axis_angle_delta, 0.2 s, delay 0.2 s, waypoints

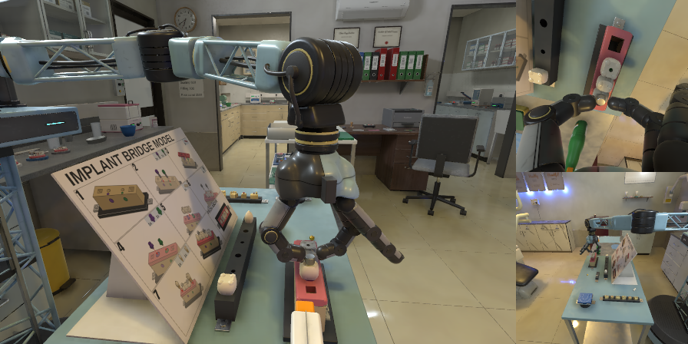R 906 -91 965, 0 0 -100, 94 35 0, 17, tips 0 -21 158, 30 122 159, 0 19 160, -30 123 158. Camera 917 -481 1224, -23 93 -29, 97 23 -1

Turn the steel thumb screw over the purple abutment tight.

rotation: -0.01 0.00 1.00 34.6; gripper: 1.8; thumb: 0.0 0.0 0.0; index: 0.0 0.3 -0.3; middle: 0.0 0.0 0.0; ring: 0.0 0.2 -0.2
